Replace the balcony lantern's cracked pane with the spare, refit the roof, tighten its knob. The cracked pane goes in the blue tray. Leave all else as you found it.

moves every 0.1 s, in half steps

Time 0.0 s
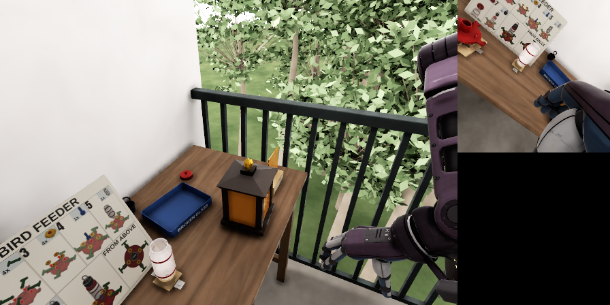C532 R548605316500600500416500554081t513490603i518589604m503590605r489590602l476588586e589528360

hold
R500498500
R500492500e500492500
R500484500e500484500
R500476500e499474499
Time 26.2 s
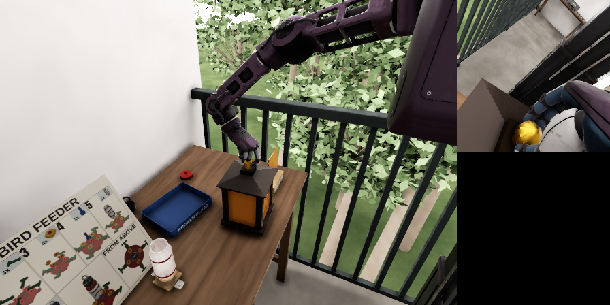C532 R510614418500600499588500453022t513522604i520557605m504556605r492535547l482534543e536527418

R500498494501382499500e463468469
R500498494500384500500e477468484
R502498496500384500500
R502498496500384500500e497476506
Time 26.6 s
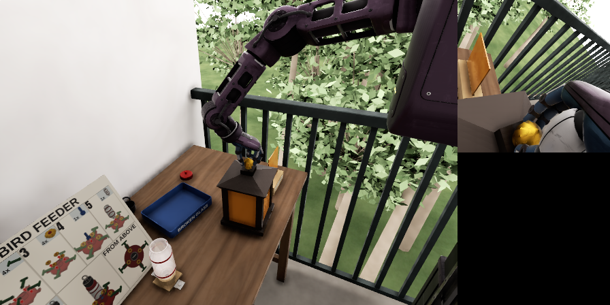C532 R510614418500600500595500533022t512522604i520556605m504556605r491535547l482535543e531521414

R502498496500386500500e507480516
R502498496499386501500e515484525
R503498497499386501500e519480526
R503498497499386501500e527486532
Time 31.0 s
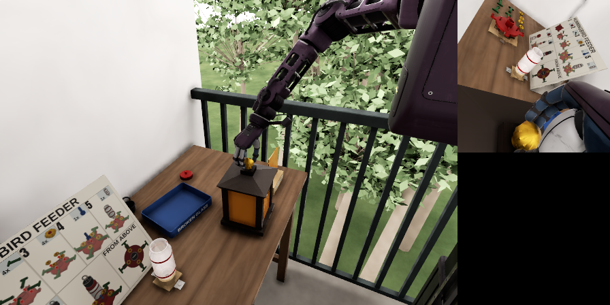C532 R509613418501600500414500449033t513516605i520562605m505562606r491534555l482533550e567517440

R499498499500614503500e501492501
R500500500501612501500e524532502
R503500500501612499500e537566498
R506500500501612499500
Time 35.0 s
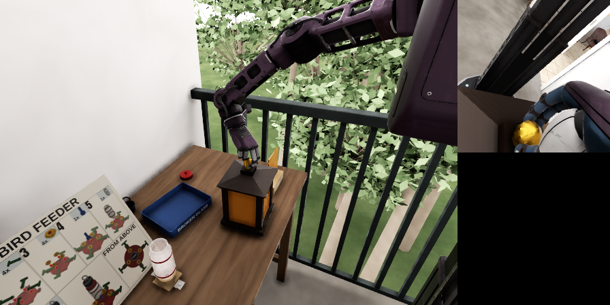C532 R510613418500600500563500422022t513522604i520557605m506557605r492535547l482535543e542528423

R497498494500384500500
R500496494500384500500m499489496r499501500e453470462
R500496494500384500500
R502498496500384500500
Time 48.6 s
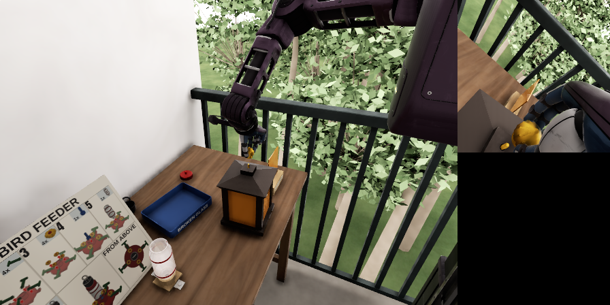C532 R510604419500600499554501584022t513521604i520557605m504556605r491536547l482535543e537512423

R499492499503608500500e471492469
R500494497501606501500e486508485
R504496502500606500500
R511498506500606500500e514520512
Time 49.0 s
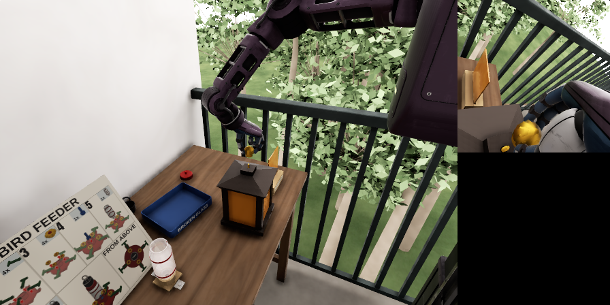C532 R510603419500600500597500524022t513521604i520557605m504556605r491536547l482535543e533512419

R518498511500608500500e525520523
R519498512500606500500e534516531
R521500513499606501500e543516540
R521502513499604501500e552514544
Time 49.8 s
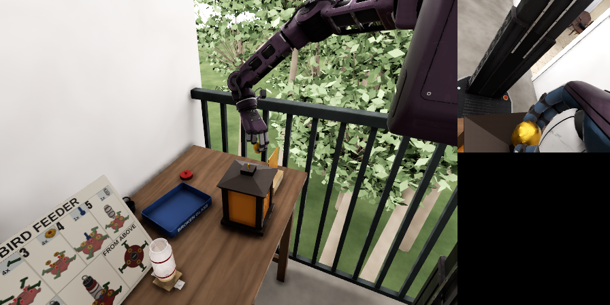C532 R518604425500600500531500405022t513521604i520557605m504556605r491536547l482535543e554517435

R528502518500606500500e617506546
R536502527501606501500
R552506539500604503500
R568510552499606501500
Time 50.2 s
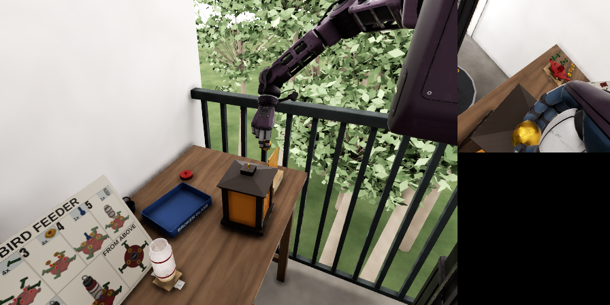C532 R527605432500600500458500409022t513521604i520557605m504556605r491536547l482535543e578517443

R580514562500604500500
R586514565500606500500
R584518564500606500500
R579524561500606500500
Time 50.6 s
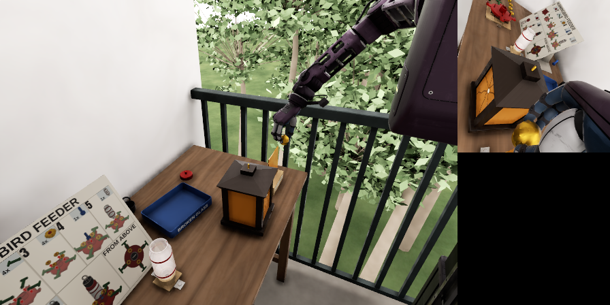C532 R544609446500600499407500462022t513521604i520557605m504556605r491536547l482535543e603516443

R565534552501604501500
R551546543503602500500
R536562530501602499500
R522574518501602499500
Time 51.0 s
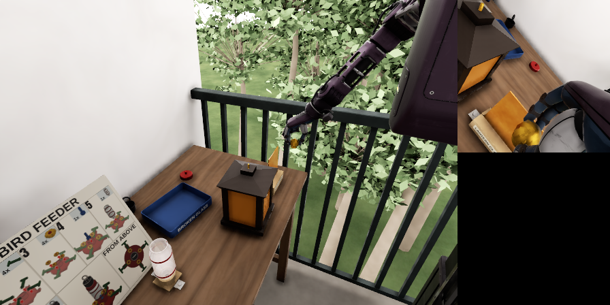C532 R554619454500600500406500533022t513521604i520557605m504556605r491536547l482535543e613520440

R510588507500602500500
R500598500501602501500
R496608498503592500500
R495614494501576499500
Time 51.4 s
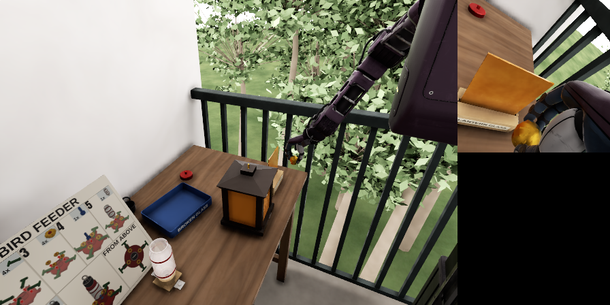C532 R555640456500600500448500585022t513521604i520557605m504556605r491536547l482535543e606536437

R495616494500548500500
R495612494500522500500e437594444
R495596494t499520493e444580443
R495572494e455564449
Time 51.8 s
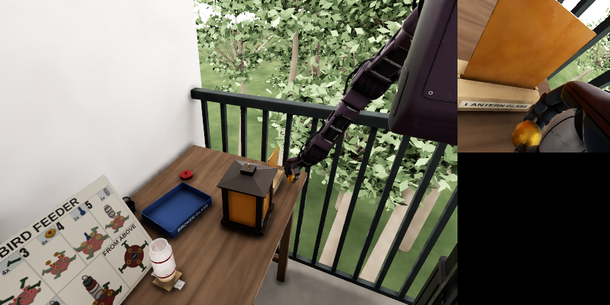C532 R555660455500600499462501593022t512522604i520557605m504556605r491536547l482535543e594555426

R495548494
R496534496t501519494m501488494
R499520496
hold
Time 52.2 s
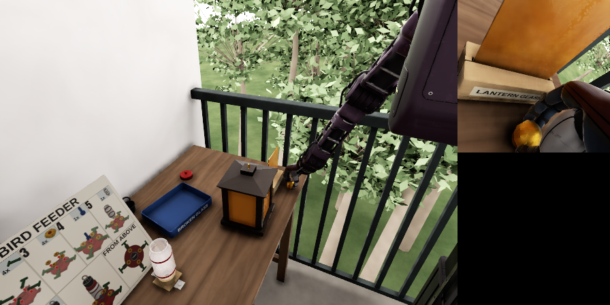C532 R555667455500600499462500592022t511522604i520557605m506556605r491536547l482535543e589562419

hold
hold
R499498499t501511497i499496499m499493497
Rt500501500i500499500m500499500
Rt500498500i500502500m500502500
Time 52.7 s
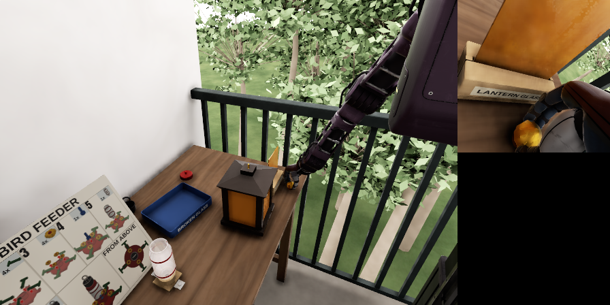C532 R554667455500600500462500592023t512521604i520557605m505557605r491536547l482535543e588563419

R499498499t500496500i500504500m501504500
Rt500491500i500510500m500509500r500500501l500500501
Rt501481500i500519500m500519500r500500503l500499503
Rt501485500i500515500m499516500r500499503
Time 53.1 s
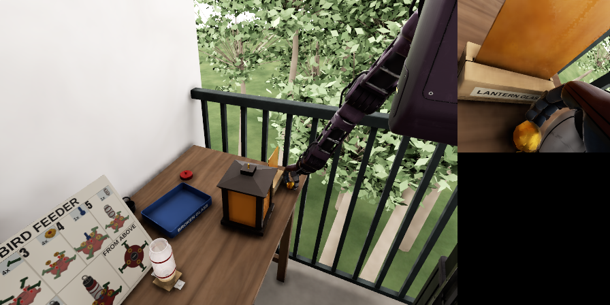C532 R554667455500600500462500592042t512512605i520567605m506566605r491536548l482535544e588563419

Rm500510500r500498505l501499505
Rr500500503l500500503
Rr500501503
Rr500500502l500500501
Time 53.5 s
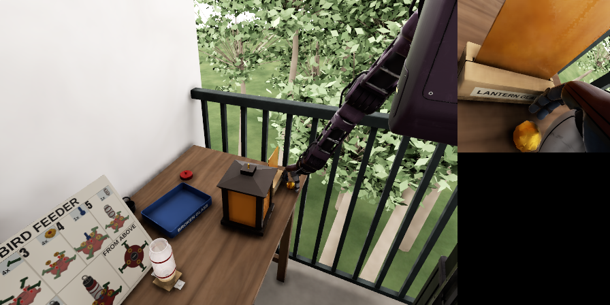C532 R554667455500600500462500592061t512502604i520576605m506576605r491535553l481534548e588563419

Rt500501500r500500502l500500501
R499484499t500501500
R499454499r500500501
R500420500l501500501
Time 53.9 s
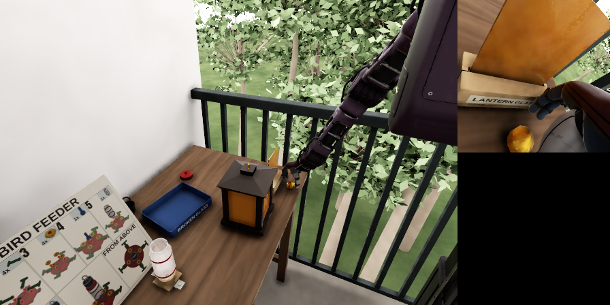C532 R554661455500600500462500592061t512503604i520576605m506576605r491535554l481534549e591559423

R501396499r500499501e550414568
R500382497500500500500e550408563
R500378497l500499500e551408551
R497380494500498500500l500499500e551414537
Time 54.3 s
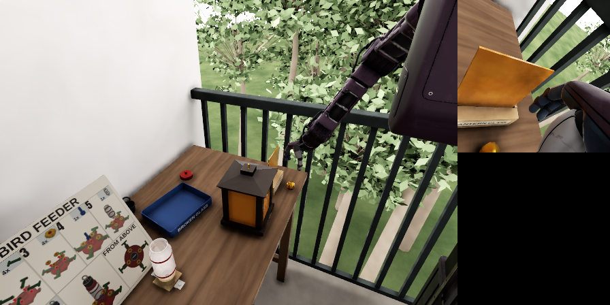C532 R554638455500600500462500592061t512503604i520576605m506576605r491534555l482533550e601541435

R490380490500496500500e547420527
R478386479500490500500e538430520
R459398465500478500500
R439422450500468500500
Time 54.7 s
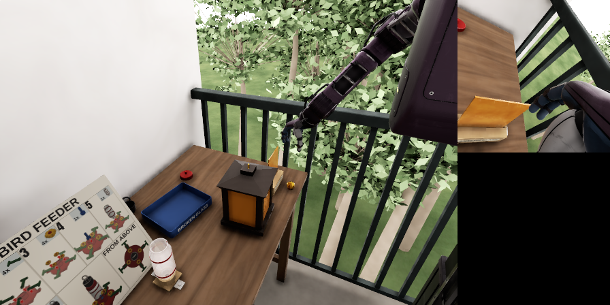C532 R549616450500600501452499588061t512503604i520576605m506576605r491534555l482533550e609527439

R426454441500464500500
R420478435500460500500
R419492434500460500500
R420498432500460500500
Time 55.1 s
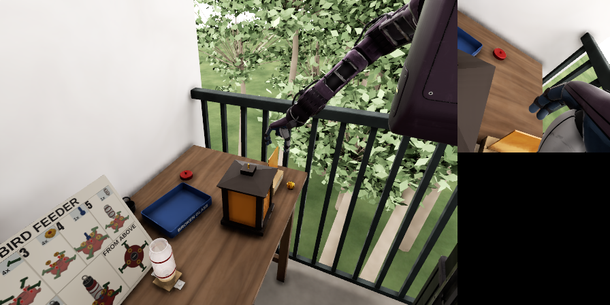C532 R533612437500600501430500572061t512503604i520576605m506576605r491534555l482533550e603529440

R420498432500460500500e441516501
R422500434500460500500e438512501
R419498434499458501500e435512498
R427500440499462501500e441512495
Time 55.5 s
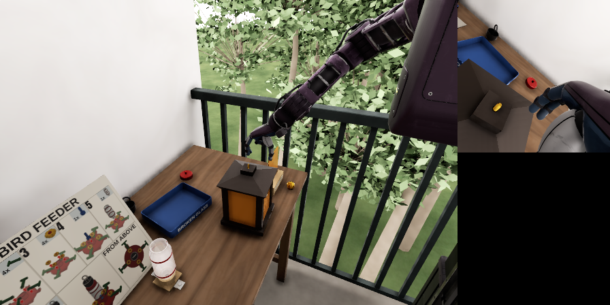C532 R517612424500600500413500549061t512503604i520576605m506576605r491534555l482533550e590532440

R441498448500468500500
R460498463500478500500
R479498481
hold
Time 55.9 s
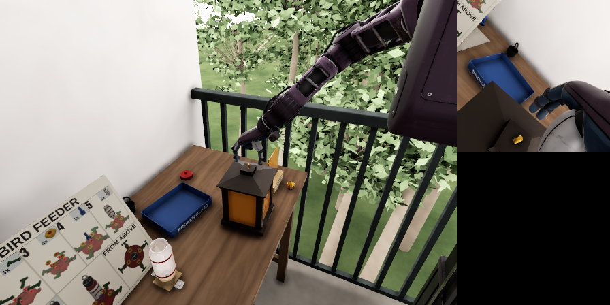C532 R510612418500600500407500537061t512503604i520576605m506576605r491534555l482533550e582533439

hold
hold
hold
R499518499t500506500i500494500m499495500
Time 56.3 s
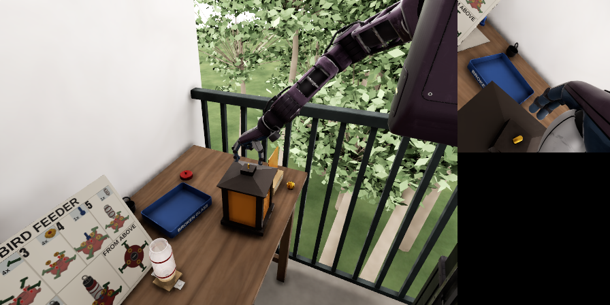C532 R510612419500600500407500538061t512503604i520576605m506576605r491534555l482533550e582534439

R497536497
R497542497t500506500i500494500m500495500
R499536496t500505500i500494500m500495500
R500522500t500505500i500494500m500495500
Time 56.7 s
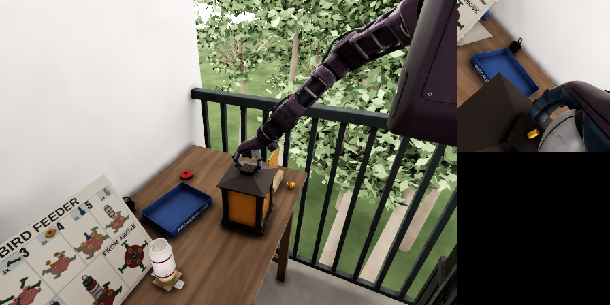C532 R509620418500600500407500538046t512510604i520568605m505569605r491534555l482533550e581538437

Rt500505500m500495500
R500500497500500500500t500504500i500495500m500495500
Rt500504500i500495500m500495500
Rt500499500m500495500
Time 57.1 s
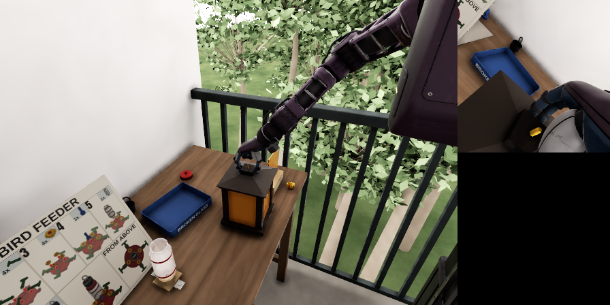C532 R510620419500600500407500538038t512513604i521563605m505564605r491534555l482533550e581539437

R499498499i499501500m500495500
Rt501508499i499497499m500497499
R500498497t502524495i499491498m500492497r500500498l500500498
Rt503536488i498483496m499486494l501500498
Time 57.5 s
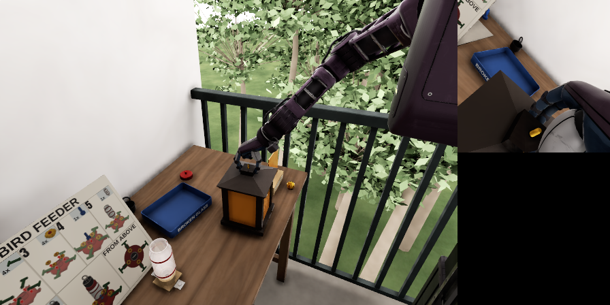C532 R510620419500600500407500538035t513515604i520562605m505562605r491534554l482533549e581539437

Rt504537487i498482496m499484494r500500497
Ri498481495m499482494l501501498
Rt504536487r500500498
Rr500500498l500500498
R500492497t504536486r500500498l500500498
